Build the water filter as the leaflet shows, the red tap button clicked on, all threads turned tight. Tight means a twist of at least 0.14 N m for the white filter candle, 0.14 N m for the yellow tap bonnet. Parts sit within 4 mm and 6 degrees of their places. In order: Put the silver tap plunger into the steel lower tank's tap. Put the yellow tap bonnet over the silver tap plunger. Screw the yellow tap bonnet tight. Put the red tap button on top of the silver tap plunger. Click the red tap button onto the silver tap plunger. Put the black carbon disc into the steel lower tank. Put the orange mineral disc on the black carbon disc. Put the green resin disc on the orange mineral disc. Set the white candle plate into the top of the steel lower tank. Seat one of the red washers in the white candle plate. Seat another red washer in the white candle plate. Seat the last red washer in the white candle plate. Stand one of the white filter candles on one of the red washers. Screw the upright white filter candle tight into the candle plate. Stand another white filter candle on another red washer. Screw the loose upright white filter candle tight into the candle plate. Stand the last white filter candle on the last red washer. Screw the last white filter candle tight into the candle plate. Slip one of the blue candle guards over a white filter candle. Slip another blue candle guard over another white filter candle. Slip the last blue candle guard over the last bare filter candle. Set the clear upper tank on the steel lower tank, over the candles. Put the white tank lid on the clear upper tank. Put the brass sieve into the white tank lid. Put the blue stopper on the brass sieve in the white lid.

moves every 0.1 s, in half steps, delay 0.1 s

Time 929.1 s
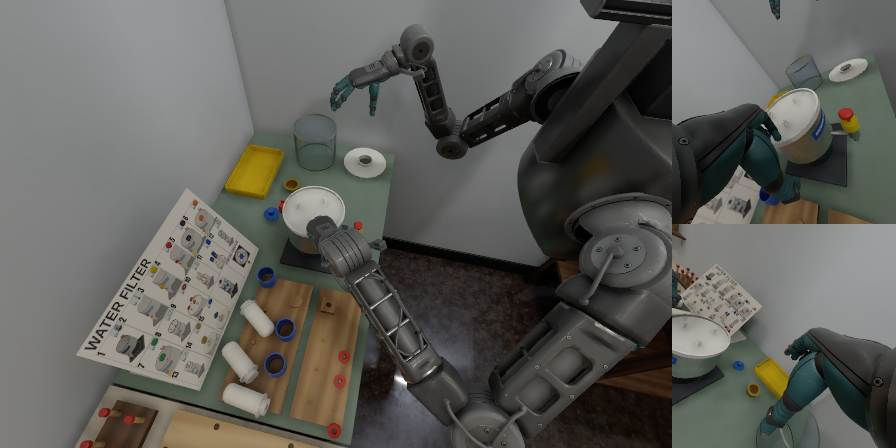C556 R517632439476597496404475484096t515488623i521606624m504606625r487607622e603664447 L500669342494599510544512411033t516488615i516424609m506457574r490460566e566642246

L522546406495472496500t499499499
L521548407495470496500t500496499i501505498m500500499r500500499
L519550409495470496500t500500499i500501499m500500501r500500501
L520552411495470496500t500496497i500504499m500500499r500500499
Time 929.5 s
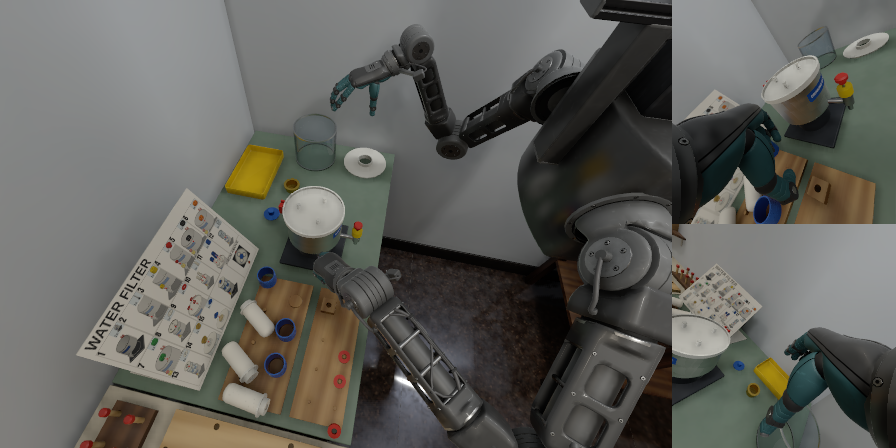C556 R517632439476597496404475484096t515488623i521606624m504606625r487607622e603664447 L505679323495600506562508422026t516483609i517427607m506457574r490460566e579635232

L520556411495470496500t500493498i500505499m500500497r500500497
L519558413495472496500t501499498i500498501m500500501r500500501
L518562415495472496500m500500502r500500501
L517566419495472496500t500503499i499495501r500500502
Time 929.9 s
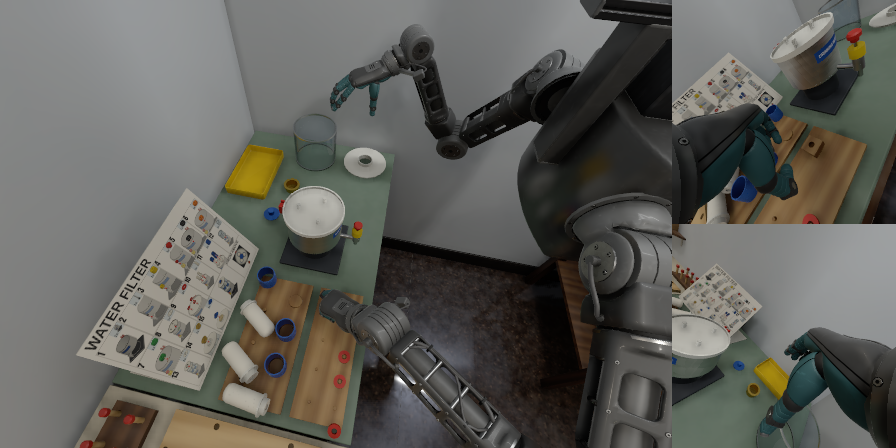C556 R517632439476597496404475484096t515488623i521606624m504606625r487607622e603664447 L509691305497600502577504436024t516481607i517427607m506457574r490460566e589625223

L517568423497474497500
L514568437497478497500
L511564451497480497500
L506552472499486497500
